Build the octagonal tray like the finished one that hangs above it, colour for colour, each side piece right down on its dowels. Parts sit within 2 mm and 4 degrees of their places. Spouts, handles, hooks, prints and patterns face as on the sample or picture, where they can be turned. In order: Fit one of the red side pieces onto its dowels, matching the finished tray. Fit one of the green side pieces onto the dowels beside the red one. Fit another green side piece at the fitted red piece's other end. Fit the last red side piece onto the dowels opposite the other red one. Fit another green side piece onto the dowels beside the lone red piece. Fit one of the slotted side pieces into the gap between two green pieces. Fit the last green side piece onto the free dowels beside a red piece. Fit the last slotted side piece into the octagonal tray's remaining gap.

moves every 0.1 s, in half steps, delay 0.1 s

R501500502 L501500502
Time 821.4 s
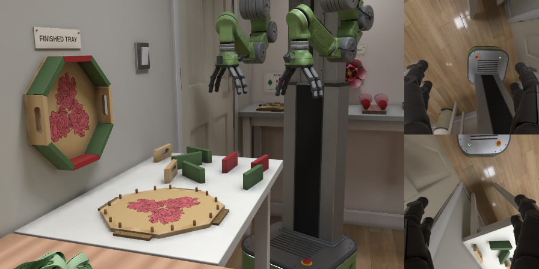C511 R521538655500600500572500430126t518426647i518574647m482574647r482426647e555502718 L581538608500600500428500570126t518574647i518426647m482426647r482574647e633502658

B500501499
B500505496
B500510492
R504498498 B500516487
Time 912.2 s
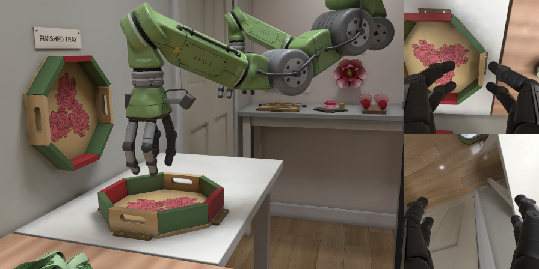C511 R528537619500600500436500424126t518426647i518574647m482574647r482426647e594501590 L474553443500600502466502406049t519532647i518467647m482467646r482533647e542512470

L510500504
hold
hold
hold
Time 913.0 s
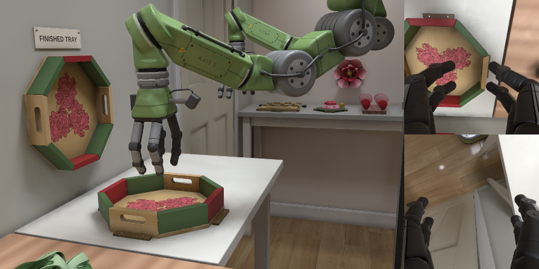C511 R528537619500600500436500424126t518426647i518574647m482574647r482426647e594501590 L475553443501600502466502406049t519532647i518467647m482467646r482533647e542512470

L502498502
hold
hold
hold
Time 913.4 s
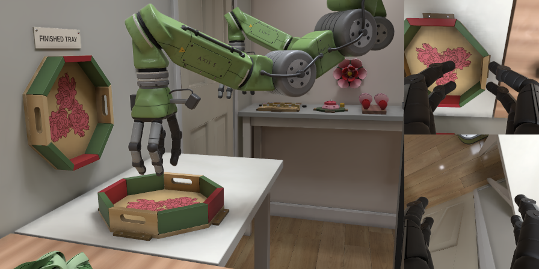C511 R528537619500600500436500424126t518426647i518574647m482574647r482426647e594501590 L475553443501600502466502406049t519532647i518467647m482467646r482533647e542512470

done
